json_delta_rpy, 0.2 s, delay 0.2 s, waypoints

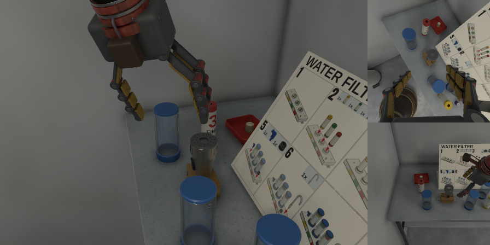R 622 122 231, 37 8 -93, 64 -74 19, 100. Camera 397 -246 474, 48 70 -53, 82 -57 -1

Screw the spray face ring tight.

{"done": true}
